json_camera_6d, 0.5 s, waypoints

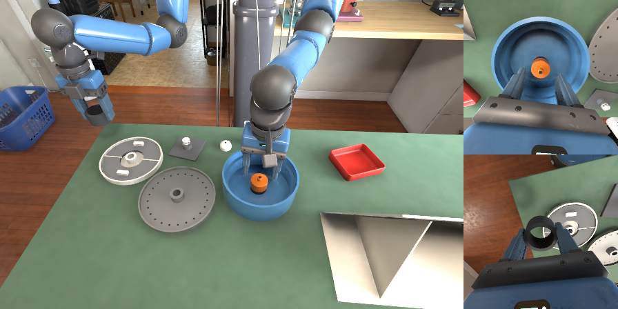R -376 -114 655, 0 68 73, 100 4 -3, 58. L 71 36 565, 0 68 73, -97 -18 16, 60. Base. Camera 524, 1 -68 -73
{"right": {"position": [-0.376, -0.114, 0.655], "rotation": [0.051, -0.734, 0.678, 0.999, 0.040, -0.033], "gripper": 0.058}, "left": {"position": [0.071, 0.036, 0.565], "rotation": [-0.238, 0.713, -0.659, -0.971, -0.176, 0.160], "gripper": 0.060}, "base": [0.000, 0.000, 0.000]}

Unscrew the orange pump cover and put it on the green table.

{"right": {"position": [-0.376, -0.114, 0.655], "rotation": [0.051, -0.733, 0.679, 0.999, 0.040, -0.033], "gripper": 0.050}, "left": {"position": [0.071, 0.069, 0.600], "rotation": [-0.238, 0.712, -0.660, -0.971, -0.177, 0.159], "gripper": 0.060}, "base": [0.000, 0.000, 0.000]}
